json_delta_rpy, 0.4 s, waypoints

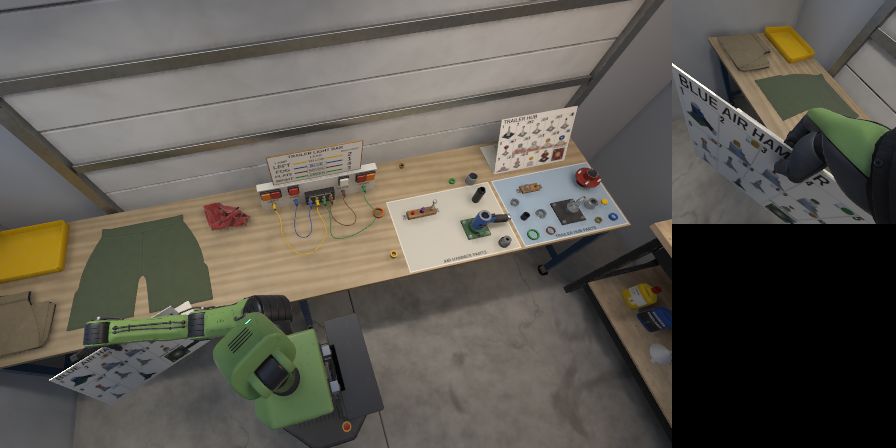R 626 -291 326, -2 35 -94, 43 -84 -33, 0, tips 16 38 124, 21 50 125, 5 49 123, -13 47 121. Base. Camera -44 85 1600, -12 -44 -89, -97 26 0

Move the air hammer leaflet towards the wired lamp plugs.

{"arm": {"position": {"x": -0.5, "y": -0.3, "z": 1.3}, "rotation": {"roll": -0.1, "pitch": 0.1, "yaw": -0.1}, "thumb": {"thumb_x": 1.6, "thumb_y": 29.6, "thumb_z": -14.1}, "index": {"index_x": -2.2, "index_y": -17.9, "index_z": -9.2}, "middle": {"middle_x": 0.3, "middle_y": -7.4, "middle_z": -4.3}, "ring": {"ring_x": 1.0, "ring_y": -3.3, "ring_z": -1.7}}, "base": {"forward": -108.4, "left": -10.2, "turn_left": 11.2}}
